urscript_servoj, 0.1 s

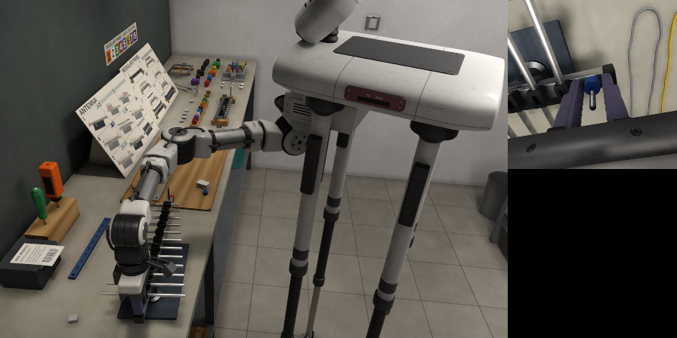R joints -45 94 -92 71 95 -89 87, 343 617 103, -1 0 -100, -48 88 1, 24. Torso joints 679. Base. Camera -182 1115 917, 38 -76 -53, -88 -47 4
servoj([-0.7792, 1.6333, -1.6111, 1.2455, 1.6499, -1.5472, 1.5258])
rq_move(200)
set_torso([0.679])
set_base([0.000, 0.000, 0.0000])

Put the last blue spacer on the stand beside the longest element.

servoj([-0.7796, 1.6489, -1.5946, 1.2432, 1.6590, -1.5682, 1.5252])
rq_move(181)
set_base([0.000, 0.000, -0.0002])
